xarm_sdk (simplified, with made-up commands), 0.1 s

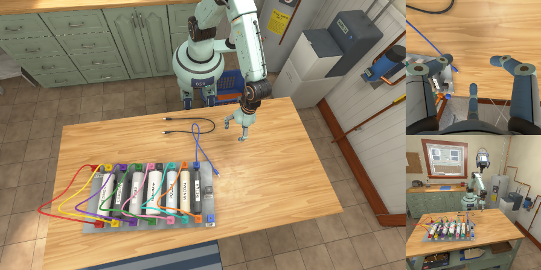R 524 70 164, 11 -10 -99, 53 85 -3, 76, tips 0 -51 147, 37 21 145, -38 22 144. Base. Camera 884 -197 937, -42 12 -90, 19 98 4
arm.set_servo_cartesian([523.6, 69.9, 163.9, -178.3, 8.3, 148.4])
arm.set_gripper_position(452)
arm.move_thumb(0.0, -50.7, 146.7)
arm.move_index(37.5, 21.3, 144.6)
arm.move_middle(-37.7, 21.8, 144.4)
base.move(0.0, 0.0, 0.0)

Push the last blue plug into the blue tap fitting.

arm.set_servo_cartesian([546.8, 54.0, 147.9, -176.3, 9.2, 159.3])
arm.set_gripper_position(323)
arm.move_thumb(0.0, -39.7, 141.7)
arm.move_index(26.5, 15.3, 132.6)
arm.move_middle(-25.7, 14.8, 132.4)
